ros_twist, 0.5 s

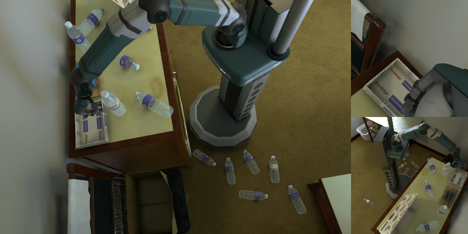R 721 -45 1114, -22 12 -97, 94 -23 -24, 11, tips 13 10 124, 20 35 107, 5 38 105. Base. Camera 505 504 2001, -8 -36 -93, -86 50 -12

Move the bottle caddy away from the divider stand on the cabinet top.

twist: {linear: {x: 0.041, y: -0.062, z: -0.152}, angular: {x: 0.06, y: 0.25, z: -0.14}}
gripper: {position: 0.011}
thumb: {thumb_x: 0.000, thumb_y: 0.000, thumb_z: 0.000}
index: {index_x: 0.000, index_y: 0.000, index_z: 0.000}
middle: {middle_x: 0.000, middle_y: 0.000, middle_z: 0.000}
cmd_vel: {linear: {x: 0.000, y: 0.000}, angular: {z: 0.000}}
